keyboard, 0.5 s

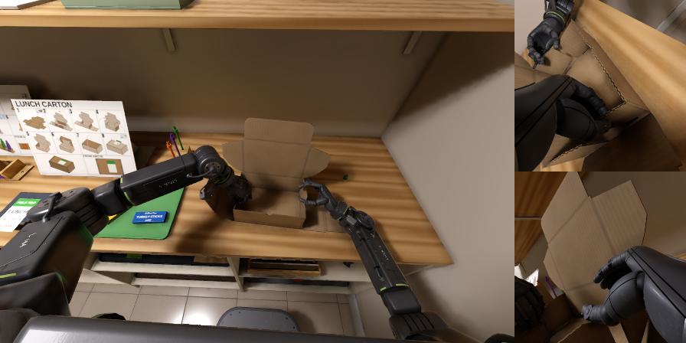R 154 545 358, -99 11 9, 4 -40 92, 32, tips 13 18 104, 18 62 106, 4 62 106, -5 67 104, -32 104 71. L -68 556 337, -20 98 10, -98 -20 5, 5, tips 13 -37 103, 19 -51 104, 3 -58 106, -11 -60 103, -23 -60 92. Base. Head 3 50. Camera 631, 0 77 64, 100 0 0

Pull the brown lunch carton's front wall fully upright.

R> a1 z12 thumb 0 -2 0 little 0 0 1 L> a24 r68 w12 q3 l13 z42 thumb 0 29 2 index -1 -22 1 middle 0 -17 -1 ring 0 -15 -1 little 0 -15 -1
